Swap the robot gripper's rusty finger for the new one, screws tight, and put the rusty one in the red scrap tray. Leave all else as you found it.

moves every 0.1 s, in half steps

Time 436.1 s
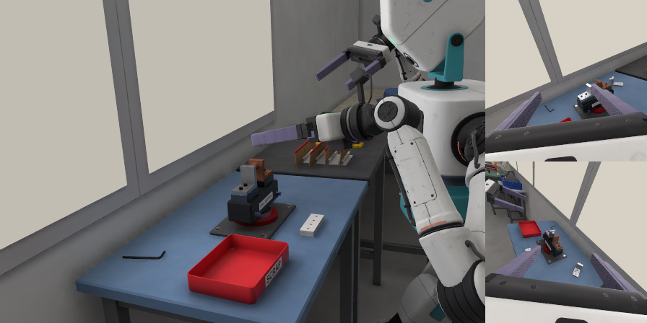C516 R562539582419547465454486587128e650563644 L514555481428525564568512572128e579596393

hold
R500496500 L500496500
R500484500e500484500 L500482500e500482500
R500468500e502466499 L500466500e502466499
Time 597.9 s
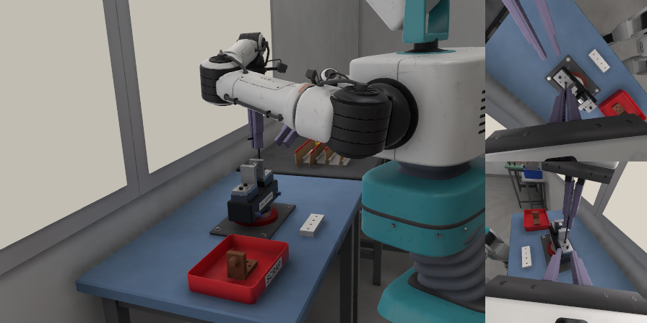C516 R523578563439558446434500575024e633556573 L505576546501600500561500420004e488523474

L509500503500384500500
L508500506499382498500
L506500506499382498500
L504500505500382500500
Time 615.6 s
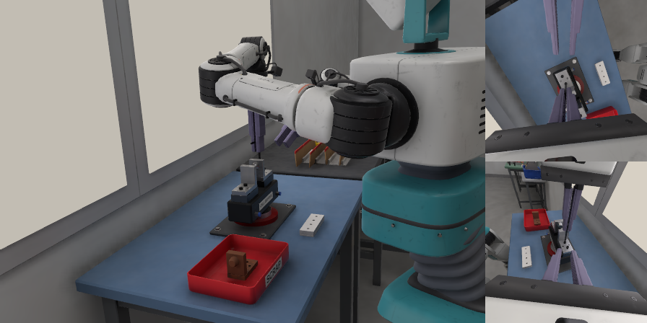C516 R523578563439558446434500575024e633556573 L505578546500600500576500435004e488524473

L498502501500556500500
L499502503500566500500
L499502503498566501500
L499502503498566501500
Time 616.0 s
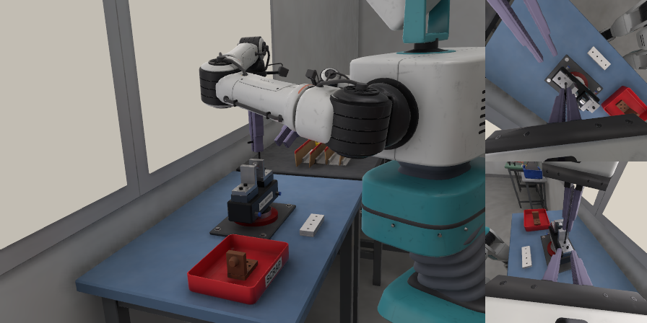C516 R523578563439558446434500575024e633556573 L505578546501600500545500411004e488524474

L499502503500566500500
L499502503500566500500
L499502503500568500500
L501502502500568500500
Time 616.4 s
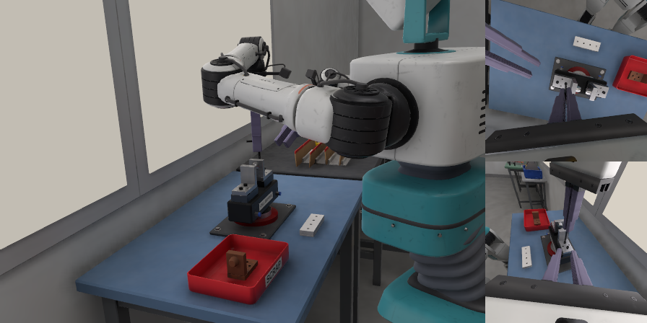C516 R523578563439558446434500575024e633556573 L505578547500600500491500400004e489524475

L501502502500564500500
L501502502500542500500
hold
hold
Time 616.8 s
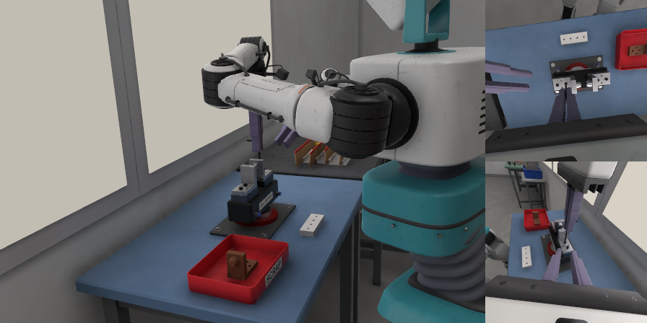C516 R523578563439558446434500575024e633556573 L505578547500600500462500407004e489524475

hold
L499502498500486500500
L499500498500470500500
L499494498498476501500
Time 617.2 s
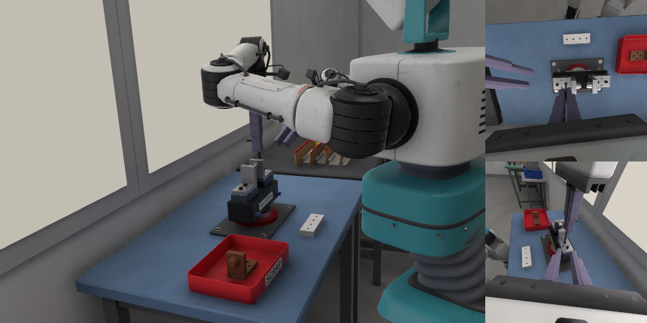C516 R523578563439558446434500575024e633556573 L505578547500600500472500404004e489524475

L500486500498484501500
L501482504500452500500
L504482507500410500500
L507482508500392500500
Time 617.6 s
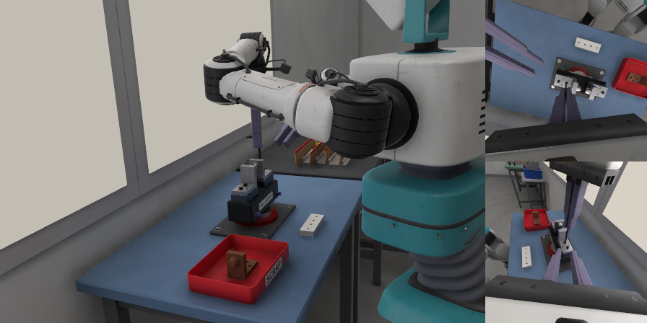C516 R523578563439558446434500575024e633556573 L505575547500600499511499401004e491522476

L507482510500390500500
L507482510502388499500
L509482510502388499500
L509482510500388500500
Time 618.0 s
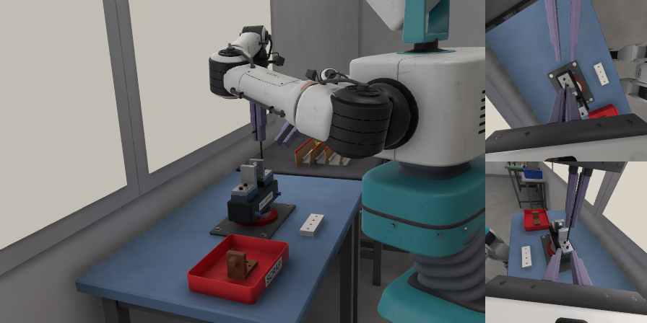C516 R523578563439558446434500575024e633556573 L507571549501600500581500441004e493520477

L510484511500388500500
L508486512500388500500
L507490508500388500500
L506498504500388500500
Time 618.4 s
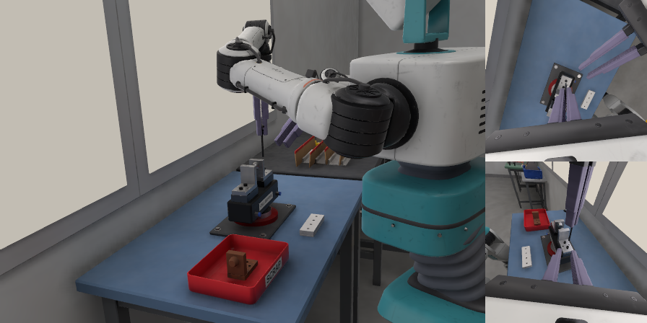C516 R523578563439558446434500575024e633556573 L509568552500600500598500522004e497517479

L505502503500390500500
L503504503500390500500
L503504503500388500500
L503506503500388500500
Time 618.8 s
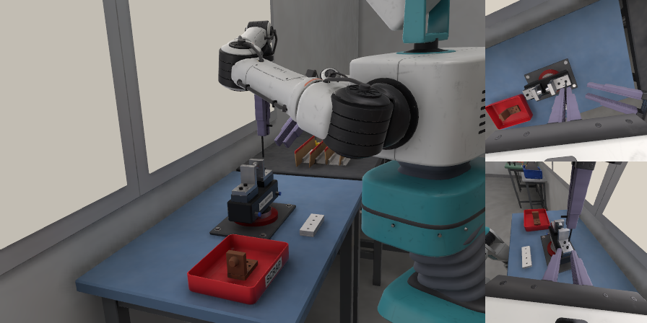C516 R523578563439558446434500575024e633556573 L510569552500600500549500587004e498517480

L501508504500388500500
L499506504499388498500
L499502504499396498500
L499502503500434500500
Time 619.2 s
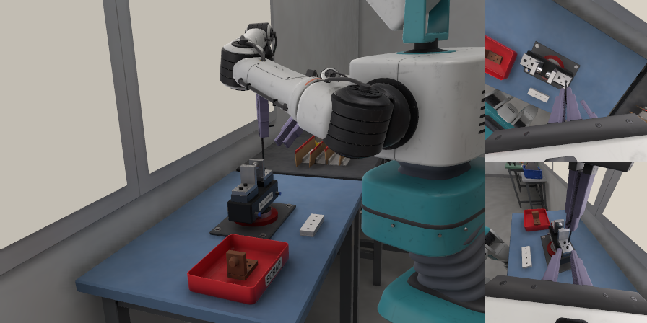C516 R523578563439558446434500575024e633556573 L510570553500600500469500595004e499516480

hold
L500500500
L500500500500500500500
hold
hold
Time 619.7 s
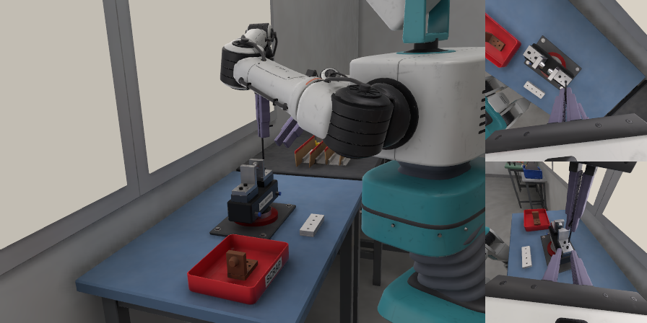C516 R523578563439558446434500575024e633556573 L510570553500600500459500591004e499516480

L500504500
L500510500498498501500
L500516500
L502518499500498500500
